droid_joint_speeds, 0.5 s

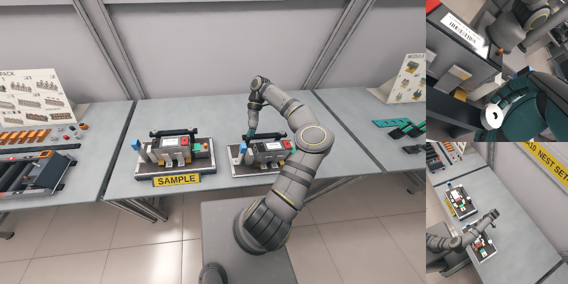R joints 51 61 75 72 -32 115 -137, 433 -68 120, -2 2 -100, -93 37 2, 40, tips 13 13 104, 18 65 106, 4 66 105. Torso joints 518. Base. Head -6 53. Camera 14 151 633, 60 -6 -80, -10 -100 0

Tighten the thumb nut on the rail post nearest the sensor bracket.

[0.00, -0.05, -0.06, 0.02, 0.08, -0.06, 0.03, 0.71, 0.000, 0.016, 0.000, 0.000, -0.020, 0.000, 0.000, -0.018, 0.000, 0.002, 0.000, 0.000, 0.000, 0.00, 0.00]
